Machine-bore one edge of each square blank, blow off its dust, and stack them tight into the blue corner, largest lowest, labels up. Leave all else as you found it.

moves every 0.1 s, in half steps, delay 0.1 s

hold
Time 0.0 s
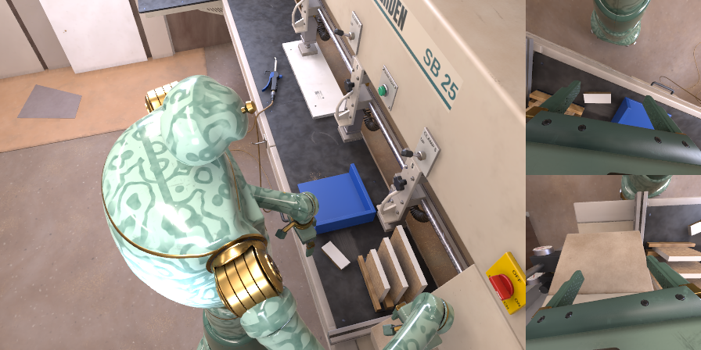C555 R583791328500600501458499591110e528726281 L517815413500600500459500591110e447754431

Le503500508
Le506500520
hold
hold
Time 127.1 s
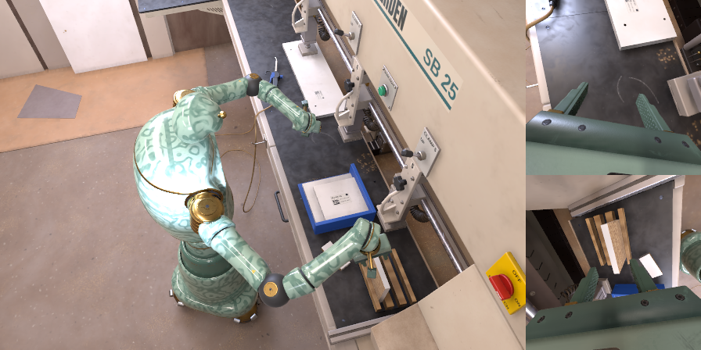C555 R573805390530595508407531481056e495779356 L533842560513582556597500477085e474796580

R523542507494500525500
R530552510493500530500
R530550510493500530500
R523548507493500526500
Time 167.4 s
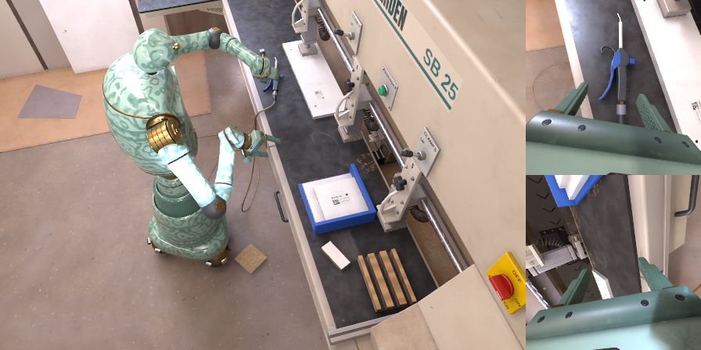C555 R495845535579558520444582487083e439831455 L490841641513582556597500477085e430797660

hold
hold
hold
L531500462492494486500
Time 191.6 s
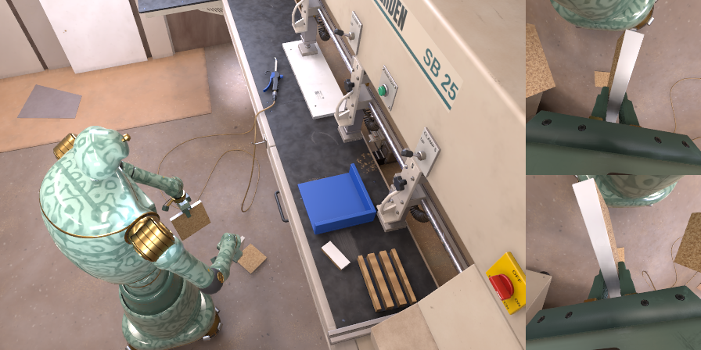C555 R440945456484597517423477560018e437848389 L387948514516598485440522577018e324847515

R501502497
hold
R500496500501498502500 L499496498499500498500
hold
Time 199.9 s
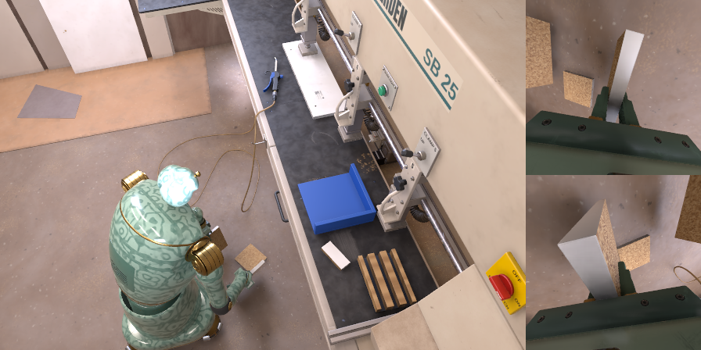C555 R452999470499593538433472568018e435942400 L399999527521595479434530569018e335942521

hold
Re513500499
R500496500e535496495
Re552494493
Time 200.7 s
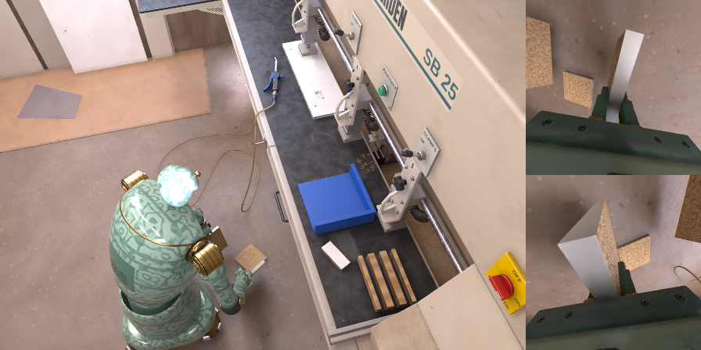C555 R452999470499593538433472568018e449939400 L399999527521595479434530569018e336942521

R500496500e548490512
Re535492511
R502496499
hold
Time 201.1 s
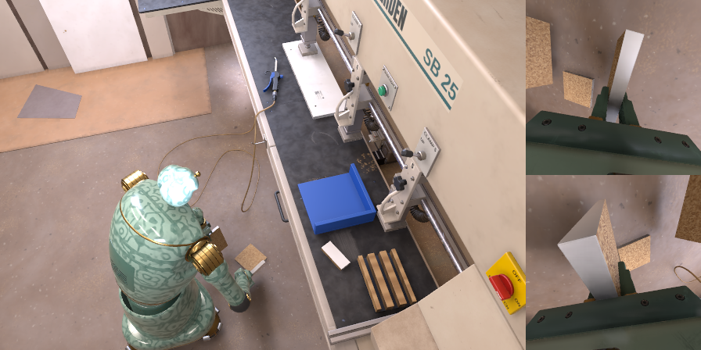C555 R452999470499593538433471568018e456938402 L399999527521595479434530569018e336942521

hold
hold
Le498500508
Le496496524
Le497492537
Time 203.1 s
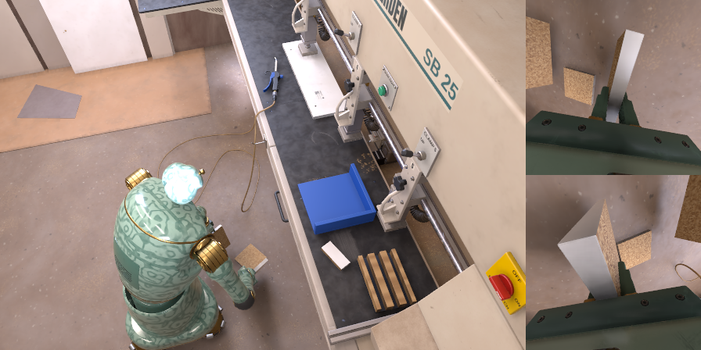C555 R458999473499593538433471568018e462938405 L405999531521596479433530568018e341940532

B521494502
B524494502
B525494502
B525493502
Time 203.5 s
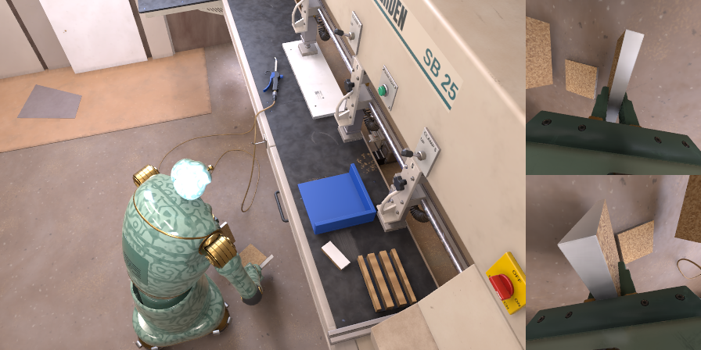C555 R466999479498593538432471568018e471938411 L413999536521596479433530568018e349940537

B525493502
B525493502
B525493502
B524493502
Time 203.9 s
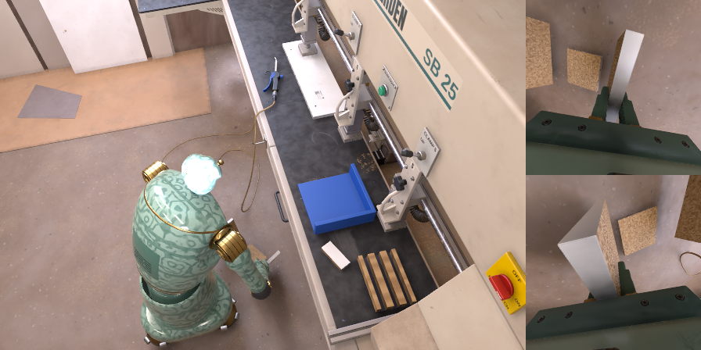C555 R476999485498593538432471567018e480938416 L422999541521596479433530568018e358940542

B522494502
B519495502
B517496501
B514496501
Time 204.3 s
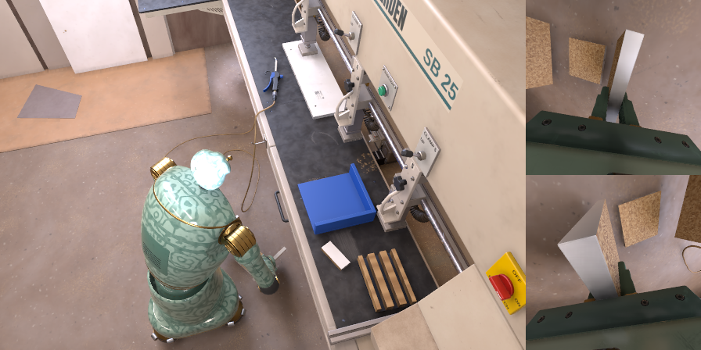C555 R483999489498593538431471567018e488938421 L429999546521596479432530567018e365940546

B511497501
B508498501
B505499500
hold
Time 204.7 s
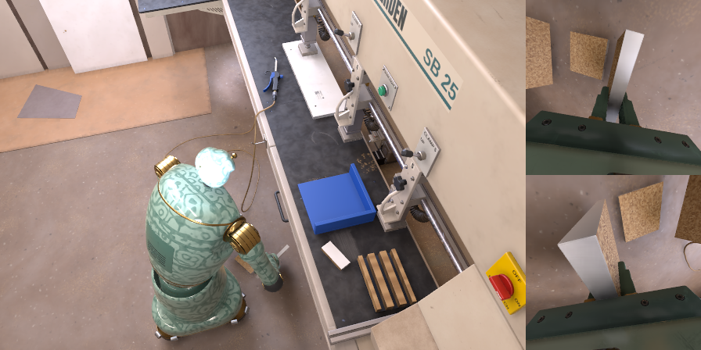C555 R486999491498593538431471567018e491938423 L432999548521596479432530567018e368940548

R500496500502500499500
hold
hold
R487508506501500502500 L503510486
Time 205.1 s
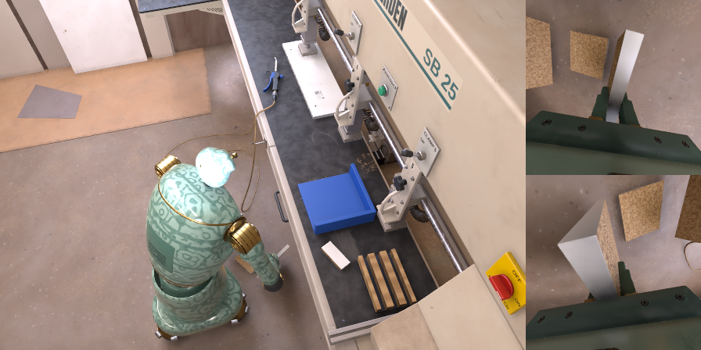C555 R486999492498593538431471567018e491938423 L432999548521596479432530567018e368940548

R474520511501498502500 L507524474500498500500
R467526516500498504500 L510532468
R469528515 L510532470500498500500
R479524511501498502500 L508528476
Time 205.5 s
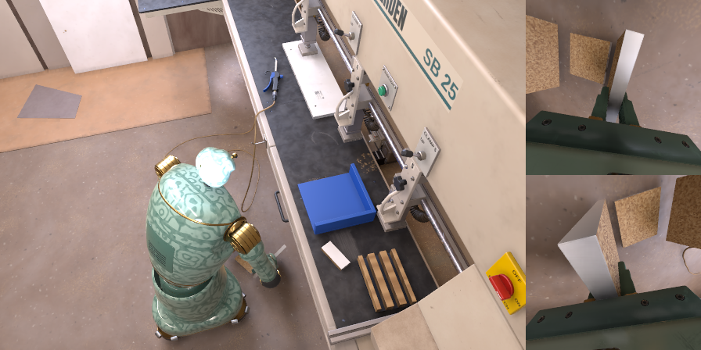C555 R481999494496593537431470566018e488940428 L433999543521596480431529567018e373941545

R485520507 L507522484
R493518504 L505520492
R496516505 L502518496
hold
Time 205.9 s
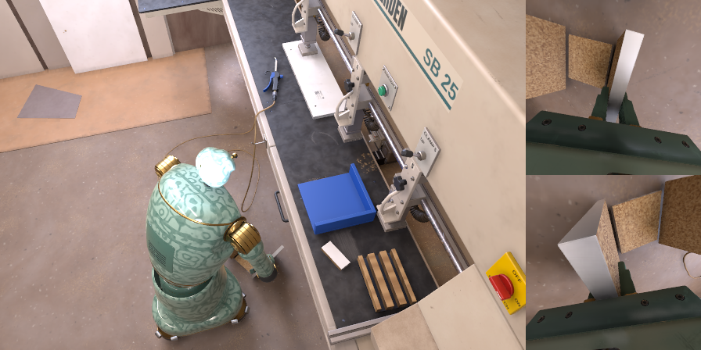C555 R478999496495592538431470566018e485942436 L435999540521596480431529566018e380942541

R500500500
hold
L500498500
hold
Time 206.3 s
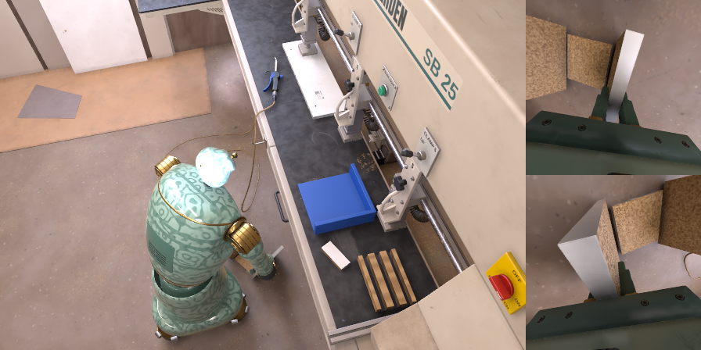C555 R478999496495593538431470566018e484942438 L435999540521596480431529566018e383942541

hold
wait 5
R500500504 L502500499
R500502507 L503502498
R496504509 L505504497499498498500
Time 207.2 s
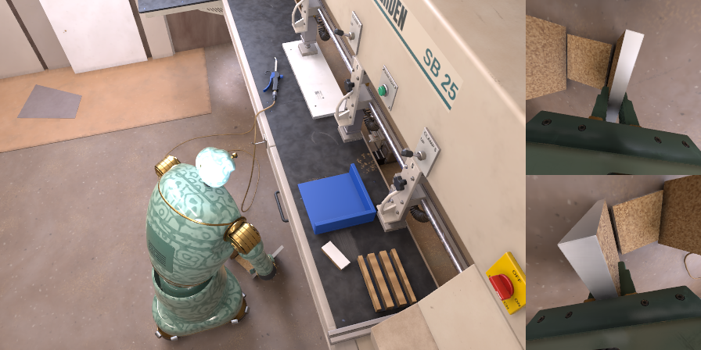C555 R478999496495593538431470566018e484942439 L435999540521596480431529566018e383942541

R495504508 L505504497
R494500509 L504504495
R496498505500498500500 L506504494
R494498506 L508502490
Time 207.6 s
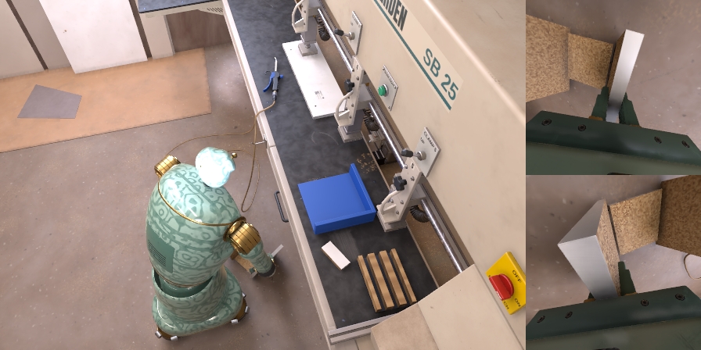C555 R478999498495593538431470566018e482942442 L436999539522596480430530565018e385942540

R493496507 L510502489500500500500
R493496507 L507500489
R491494508 L509500487
R489494509 L510498486
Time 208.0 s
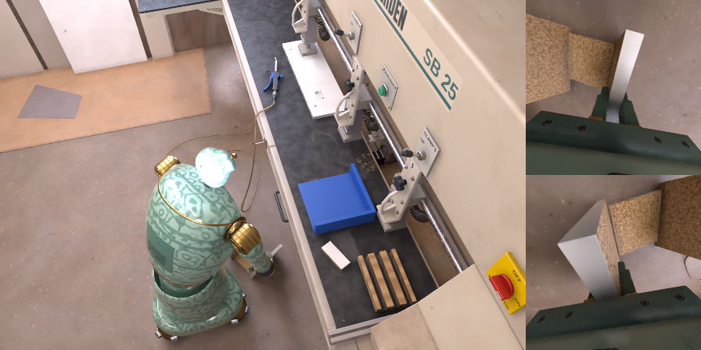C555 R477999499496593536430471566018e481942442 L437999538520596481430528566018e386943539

R486492511 L512498485
R485492514 L514498484
R483490515 L515496483
R485484514 L515488483
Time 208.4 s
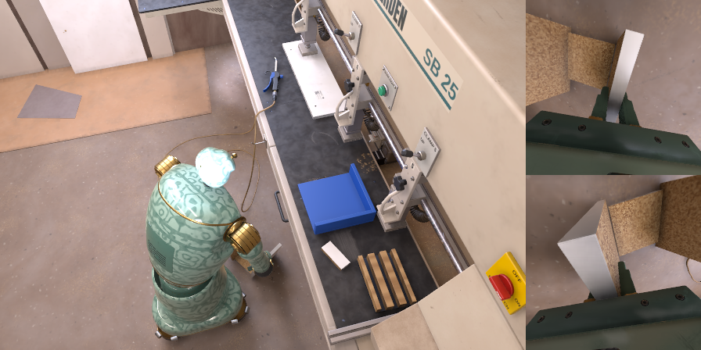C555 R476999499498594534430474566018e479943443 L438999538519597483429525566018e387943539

R485476514 L514480484
R486470511 L512474485
R487468513 L509470487
R486470511 L509470487
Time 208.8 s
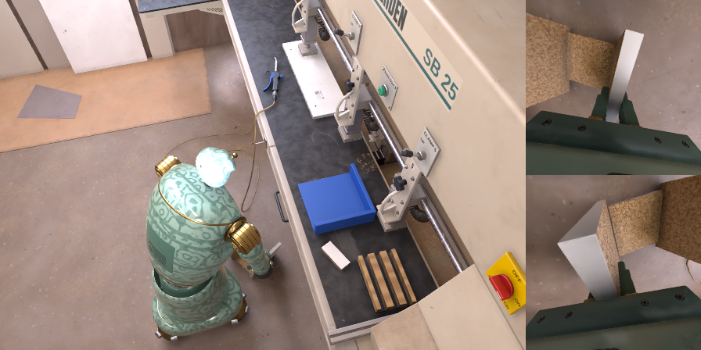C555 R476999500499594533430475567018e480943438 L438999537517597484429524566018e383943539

R487470510 L511470488
L511478488
R489486512
hold
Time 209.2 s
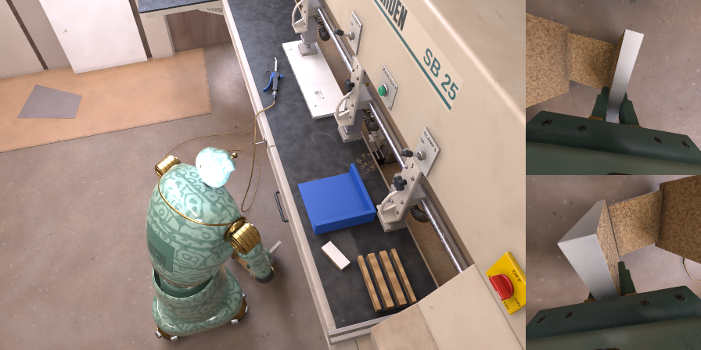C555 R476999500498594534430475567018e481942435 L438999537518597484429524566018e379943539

hold
hold
R489484512e499494498 L513484490e494494499
R491470515511500507500e479484489 L514470492493500488500e494482483
R490454514e464470487 L514456492e496468472
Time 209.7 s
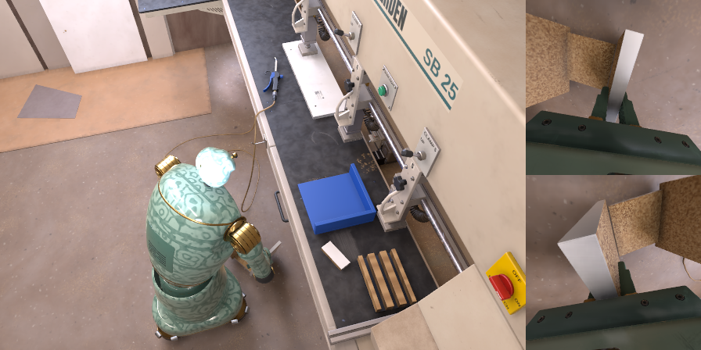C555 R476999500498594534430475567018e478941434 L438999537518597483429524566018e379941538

R486452511e463466490 L511454488e499464468
R482464509e466472495 L509464487490500492500e503472470
R481482507509498511500e477488500 L505482485e502488477
R484490508e492498498 Le500500488
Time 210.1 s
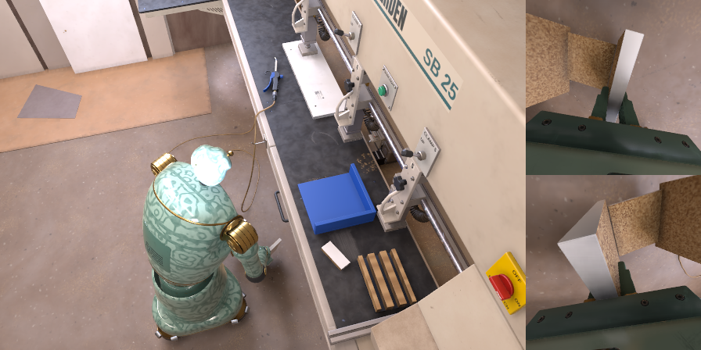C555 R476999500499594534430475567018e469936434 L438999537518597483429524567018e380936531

Re504504495 L511494488492500491500
hold
L513490490
R487492510 L511492491
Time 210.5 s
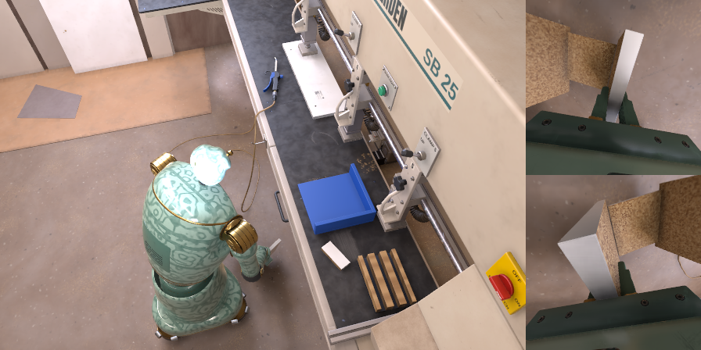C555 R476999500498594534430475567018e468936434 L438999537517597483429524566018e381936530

R485504510e505512492 L509504487e492514495
R484518508508498509500e494530494 L508520486490500492500e495532489
R484528508e490540492 L509530487e493544485
R490524514e496536493 L513526494e494538490
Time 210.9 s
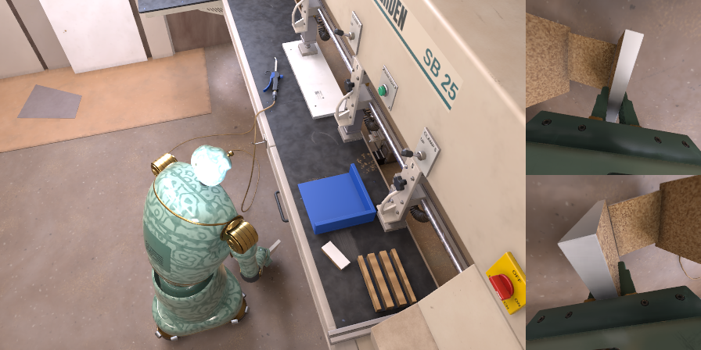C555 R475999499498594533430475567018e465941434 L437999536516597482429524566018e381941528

R493510516511498507500e499522498 L516510495494500487500e496526490
R500496512e503508498 L509498499e497508495
L502494503e501500497
Le502500499
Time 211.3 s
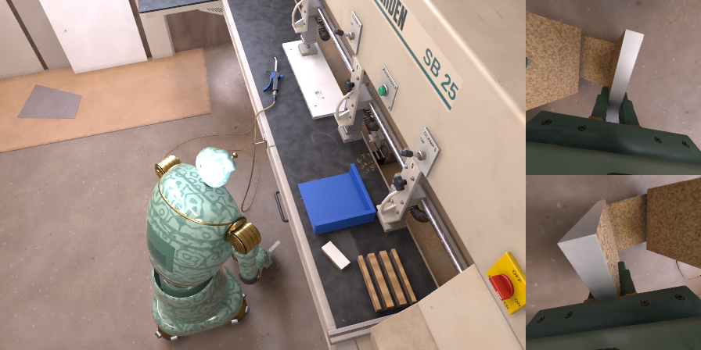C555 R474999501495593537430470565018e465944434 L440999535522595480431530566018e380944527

hold
hold
Re511502495
R501494502e531502493
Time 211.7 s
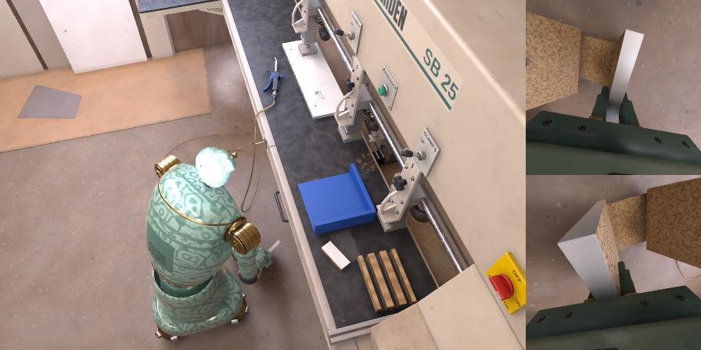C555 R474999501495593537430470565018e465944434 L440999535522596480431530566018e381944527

Re544500491
Re549498495
Re549496500
R502496499e547496504
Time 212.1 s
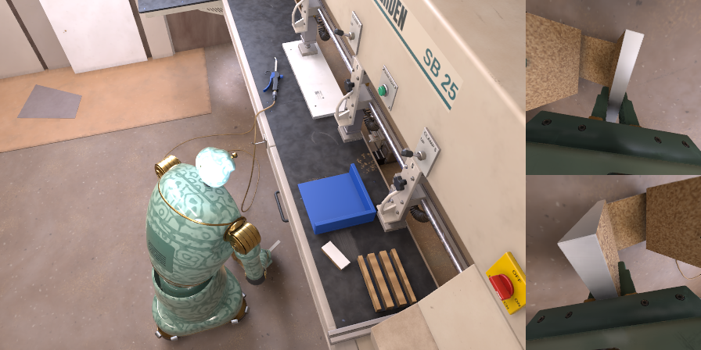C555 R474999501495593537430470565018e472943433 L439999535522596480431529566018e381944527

Re546496506
R503496501502500499500e546496509
Re541494512
Re531494511
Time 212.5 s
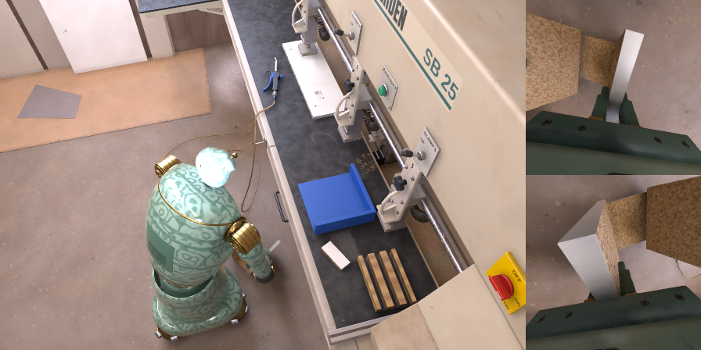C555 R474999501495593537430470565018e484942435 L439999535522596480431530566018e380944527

hold
hold
hold
hold
Le496502512
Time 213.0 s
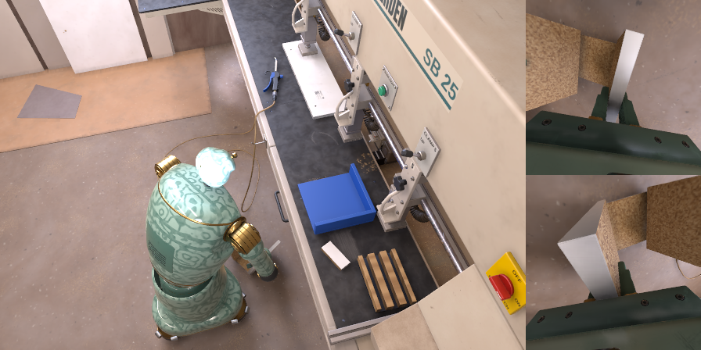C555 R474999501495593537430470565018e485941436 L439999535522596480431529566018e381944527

Le490500530
Le487500543
L502496499e491498546
Le495496545
